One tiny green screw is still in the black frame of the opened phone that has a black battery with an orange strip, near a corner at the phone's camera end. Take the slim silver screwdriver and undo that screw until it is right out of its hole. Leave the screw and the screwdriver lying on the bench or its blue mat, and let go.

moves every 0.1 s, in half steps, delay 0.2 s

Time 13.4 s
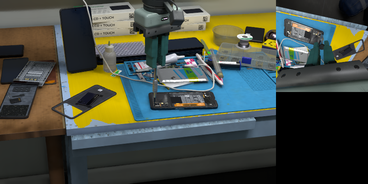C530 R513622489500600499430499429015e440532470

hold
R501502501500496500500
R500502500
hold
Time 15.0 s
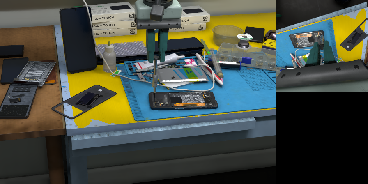C530 R513618489500600500400500509015e439529476

R500500500500612500500
R501500501500614500500
R501500499500612500500
R500500500500612500500
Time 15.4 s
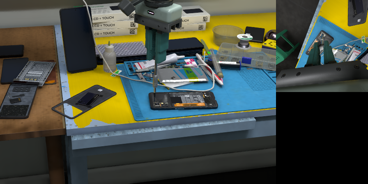C530 R513618489500600500439500580015e439528481

R500500500500612500500
R500500500500612500500
R500500500500614500500
R500500500500614500500
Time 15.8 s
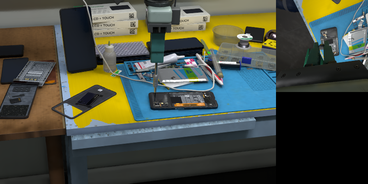C530 R513618489500600500518500598015e438528485

R501500499500612500500
R500500497500612500500
R499500501499612499500
R499500501499614499500
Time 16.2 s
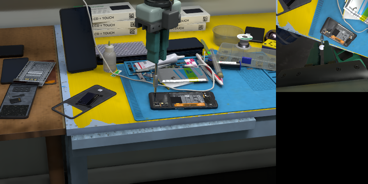C530 R513618489500600500580500561015e438529488

R500500500500614500500
R499500499500612500500
R500500500500612500500
R500500500500612500500
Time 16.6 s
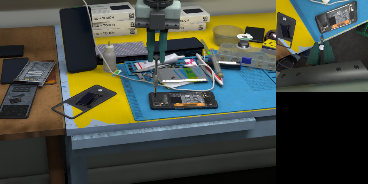C530 R513618489500600500596500471015e437530494

R500500500500612500500
R501500499500614500500
R500500500500604500500
R499500499500568500500
